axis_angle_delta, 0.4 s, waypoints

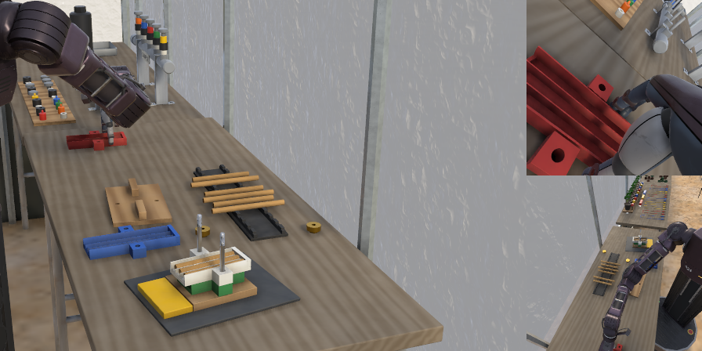R 614 -21 19, 0 0 -100, 83 55 0, 66, tips 13 0 104, 19 79 107, 5 78 105, -8 34 55, -18 33 50. Base. Camera -1231 -935 676, 90 24 -35, 26 -96 2

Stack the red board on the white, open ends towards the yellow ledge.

position: -0.1 0.0 -0.4; gripper: 5.8; thumb: 0.0 0.9 0.0; index: 0.1 0.8 -0.2; middle: 0.0 -0.8 0.0; ring: 0.0 0.0 0.0; little: 0.0 0.0 0.0
base: 0.0 0.0 0.0
